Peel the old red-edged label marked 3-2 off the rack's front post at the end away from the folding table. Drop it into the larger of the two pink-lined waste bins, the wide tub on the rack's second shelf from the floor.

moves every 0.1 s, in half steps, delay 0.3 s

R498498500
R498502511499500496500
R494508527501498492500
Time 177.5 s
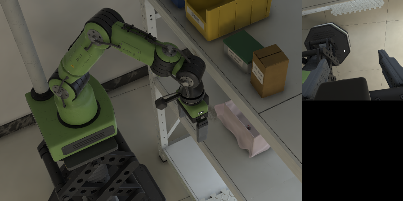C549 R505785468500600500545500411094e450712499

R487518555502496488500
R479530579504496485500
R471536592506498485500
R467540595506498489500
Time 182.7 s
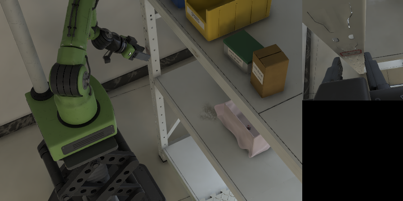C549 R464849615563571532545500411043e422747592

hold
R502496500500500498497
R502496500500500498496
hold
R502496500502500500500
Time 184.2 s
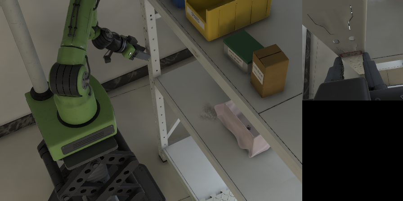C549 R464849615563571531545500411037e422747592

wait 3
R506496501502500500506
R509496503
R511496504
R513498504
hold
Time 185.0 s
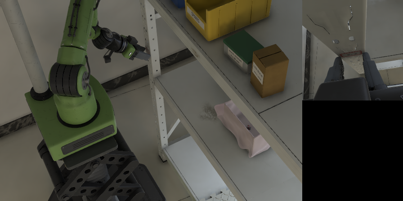C549 R464849615563571532545500411038e423747592

R514496502
R516496499
R518496497
R519496495
R521496492
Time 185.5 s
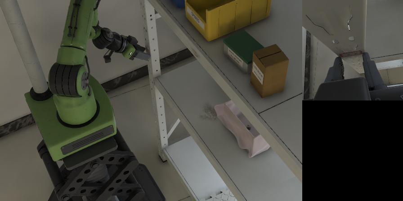C549 R464849615562572532545501411037e423747592

R521496492499500496506
R519496495499500496506
hold
R518496497501502496506
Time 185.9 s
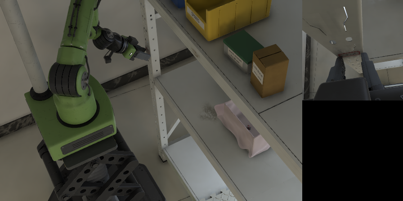C549 R465849614562572532545501411032e424747591

R518496499501502496506
R516496501501500496506
R517496503502500498506
R515496504502500498506
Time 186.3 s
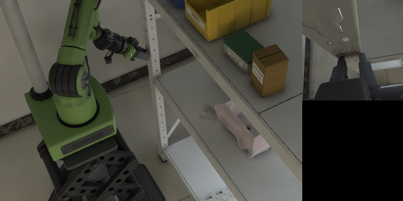C549 R465849613563571532545500411023e424747592

R515496506502500498506
R513496506502500498506
R513496508502500498506
R512496508502500498506
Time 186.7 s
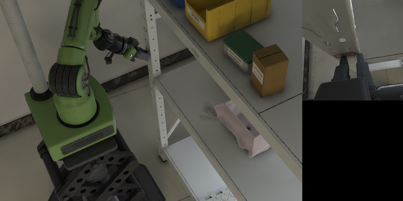C549 R466849612562572531545500411016e424747592

R513496508501500496506
R502498500500500500506
R504498497500500502506
R504500497500500502506
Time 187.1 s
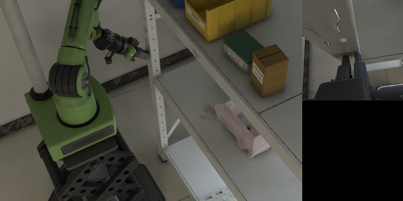C549 R465849613562572531545500411008e424747592

R504498499502500498506
R502498500502500498506
R502498500500500500490
R504496501502500498500
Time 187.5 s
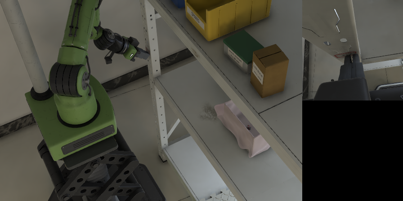C549 R465850613562572531545500411000e424747591

R505496503503500495500
R503496506
R501498508
R502498510
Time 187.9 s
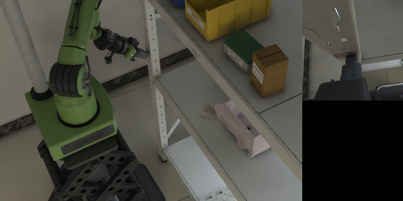C549 R466850613563571532545500411000e423748592

R500496512
R498496512
hold
hold
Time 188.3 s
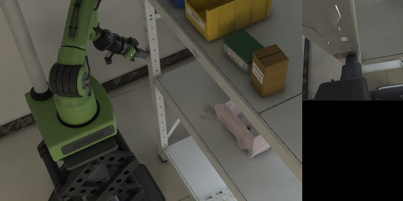C549 R466850613563571530544499410000e423748592

hold
R496496513
R494496515
hold
R493496517504496499500
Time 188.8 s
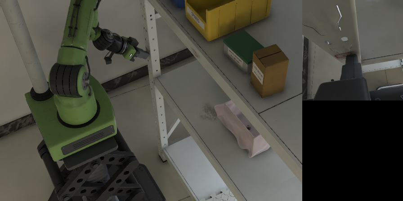C549 R465850613564571530544499410000e422748592

R493498519
hold
hold
hold
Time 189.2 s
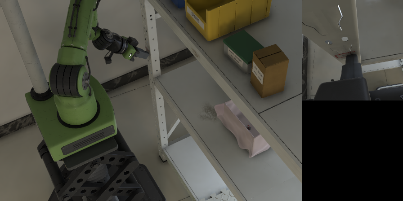C549 R465850613565571529543498410000e422748592

R496496513
R499496508
R501496504
R504496501
R504492501
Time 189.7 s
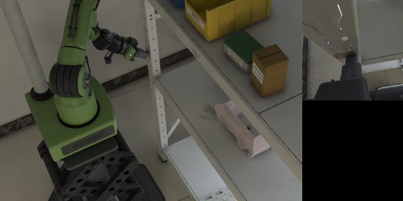C549 R465850613564571530543499410000e422748592

R504490501
R504490501
R504492501
hold
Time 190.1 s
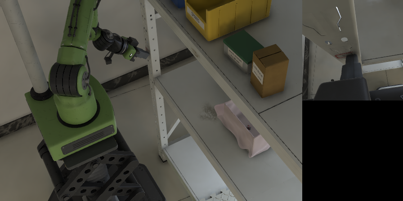C549 R466849613564571531545500410000e422747592

R504496499
hold
hold
R500496498
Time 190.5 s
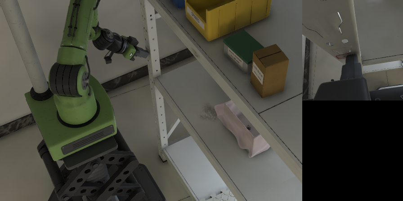C549 R466848613563571532545500411000e423747592

R496498499500500500540
R492502501500500500540
R489504504500500500540
R491502506500500500540
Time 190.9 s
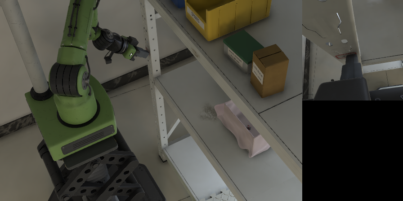C549 R465848613563571532545500411000e422746592

R493502505502500500540
R496500503502500500532
hold
hold
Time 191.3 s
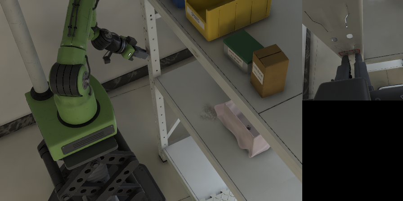C549 R464849614563570532545500411026e421748592

hold
hold
hold
R498498498
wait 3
R502496500
R506496501
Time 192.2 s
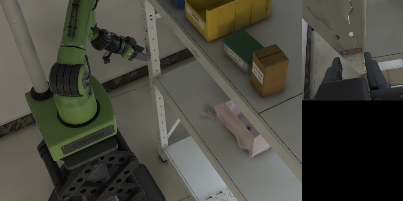C549 R463849615564570532545500411044e420748593

R508496501
R506496501
hold
hold
R504496499500500498497
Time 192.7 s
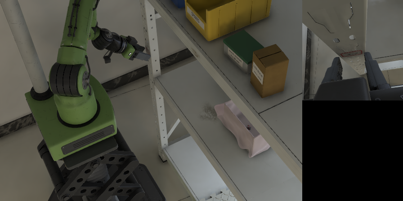C549 R464849615563570532545500411044e422748592

hold
hold
R506496499500500500496
hold
R504498499502500500497
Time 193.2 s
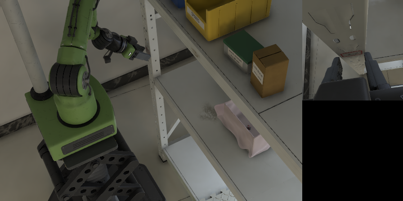C549 R464849615564570532545500411042e421748592

hold
R504498499500500498497
hold
hold
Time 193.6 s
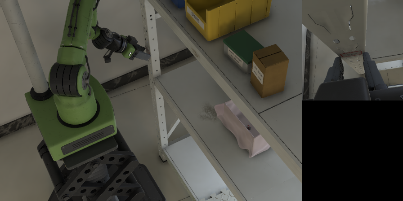C549 R464849615563571532545500411038e422748592

R504498499502500500500
hold
hold
hold
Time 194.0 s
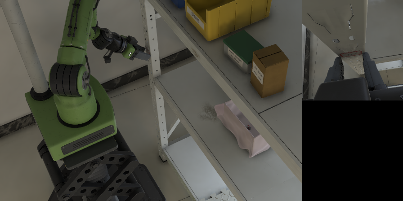C549 R464849615563571532545500411038e422748592

R506496501
R509496503
R509496505
R509496507
R510496509
R508496511
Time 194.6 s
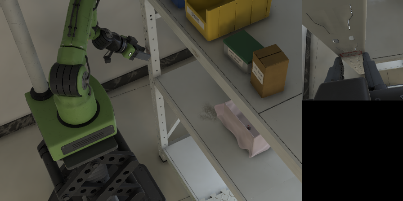C549 R464849615563571532545500411038e422748592

R506496513504498499500
hold
R506496513
hold
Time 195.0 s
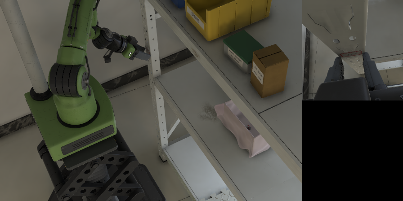C549 R464849615563571531545500411038e422747592

hold
R508496511
hold
R508496509
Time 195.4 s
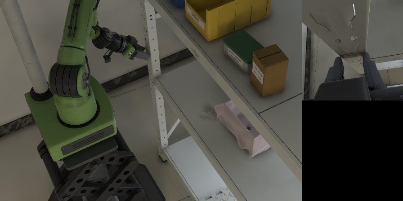C549 R464849616563571532545500411037e422747592

R508496509
R510496509504496499500
hold
hold
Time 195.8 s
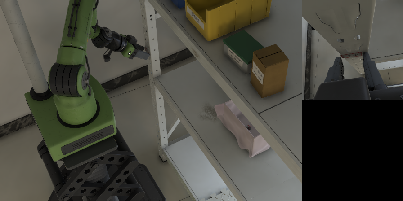C549 R464849617563571532545500411038e422747592

R503496504502498498500
R496496499
R484498491
R475500482
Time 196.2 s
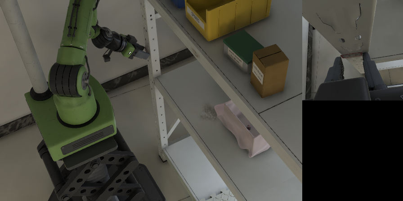C549 R464849617562571533545501411038e422747592

R479500471498502502500
R492502455495504507500
R504506428492508513500
R514506404489510518500
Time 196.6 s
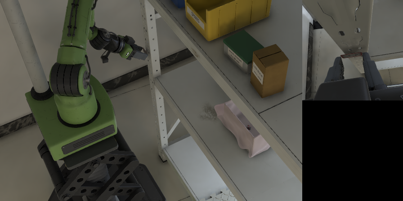C549 R460849615562571533546501411038e418748593

R531498397489510518500
R549490405492510513500
R563484416495506509500
R573480427497502505500
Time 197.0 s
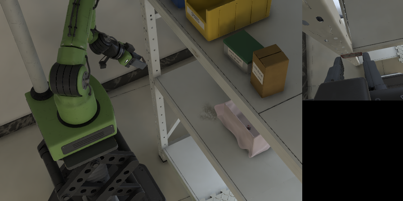C549 R463850596555580524539500408038e428743589

R585476437498500500500
R592476446501498496500
R593476452503496491500
R594474454504494489500
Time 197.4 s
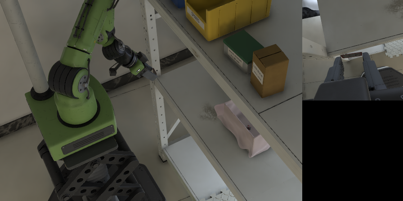C549 R478847580553583520537499407038e448736575

R596474457506494487500
R597476459506492487500
R599478459508492485500
R598480457507490483500
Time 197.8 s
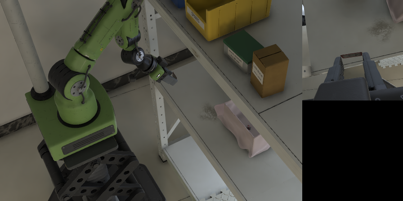C549 R496843571557579524540499408038e466732553

R598482457509490482500e546528362
R596484457509490482500e537536368
R596488457509490482500
R596492455509490482500
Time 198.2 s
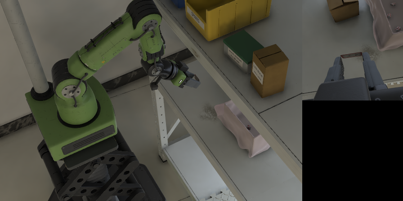C549 R517839562564570530545498411038e477735525

R594500454507492483500
R592508454508494485500
R588520457507496491500
R584530457503498495500
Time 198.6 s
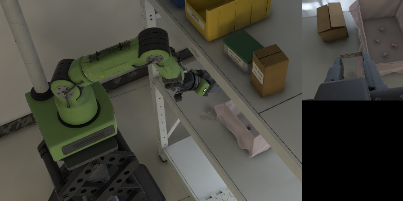C549 R541837550572558539550496414038e481745504

R576540459502502500500
R565542463501504504500
R542534475499504504500
R522522486499504504500
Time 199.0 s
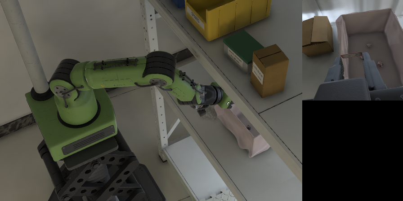C549 R557842541574554541551496414038e485758498

R507512495
hold
hold
R498498502
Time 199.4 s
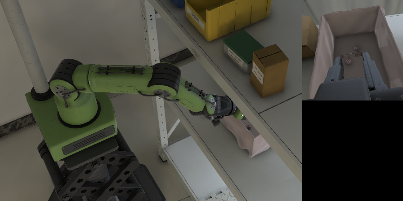C549 R566848535573556539549497413038e486765498

R498498502500500500516
hold
hold
hold
hold
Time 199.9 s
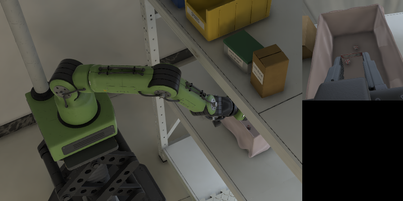C549 R566849536573556539549497413038e486765498

hold
R496494499500500500508
R485484492
R469472485500500500508
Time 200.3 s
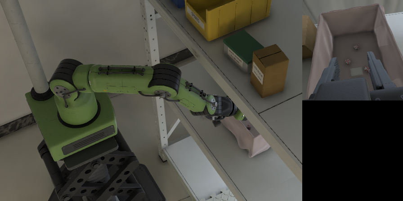C549 R566849536573556539549497413054e486765498

R449462476
R432458469498500502506
R421462465e467442461
R421468465
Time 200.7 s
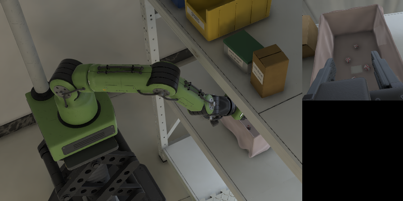C549 R560844533573556538548497413070e484758495

R441478474
R463488484
R483496493
R493498497
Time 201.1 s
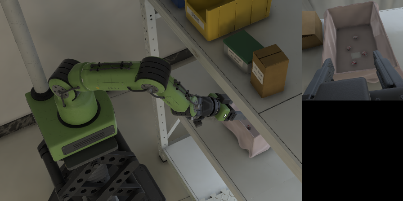C549 R546838527573557538548497412076e477747488

hold
hold
hold
hold
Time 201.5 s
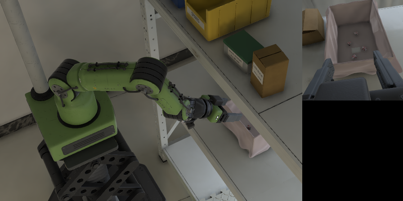C549 R542837525573557538548497413076e476747486

hold
R498498502
hold
hold
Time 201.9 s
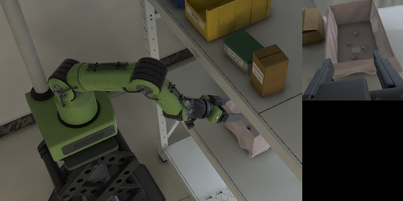C549 R542837525573557538548497413076e476747486

hold
hold
hold
hold
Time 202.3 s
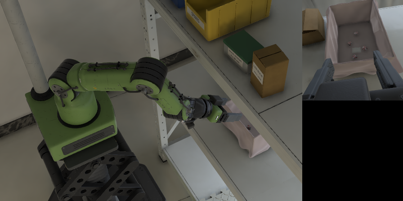C549 R542837526573557538548497413076e476747487

hold
hold
hold
hold
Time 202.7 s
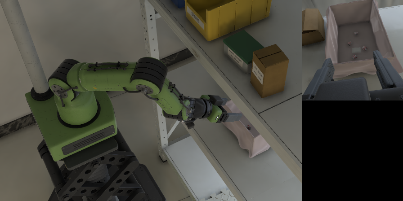C549 R542837526573557538548497413076e476747487

hold
hold
hold
hold
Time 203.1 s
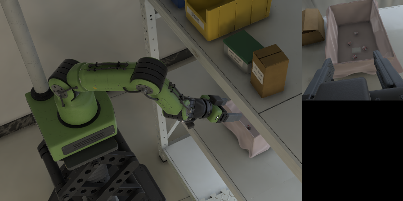C549 R542837526573557538548497413076e476747487

done
